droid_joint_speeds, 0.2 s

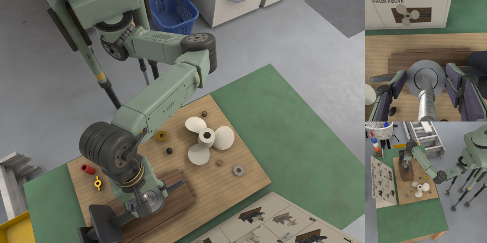R joints -30 110 72 88 84 99 -57, 777 -162 172, 29 -2 -96, -7 -100 0, 66. Torso joints 615. Base. Camera 863 -102 736, -37 20 -91, 51 86 -2

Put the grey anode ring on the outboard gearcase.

[0.00, 0.00, 0.00, 0.01, 0.01, 0.00, 0.00, 0.30, 0.000, 0.000, 0.000, 0.00]
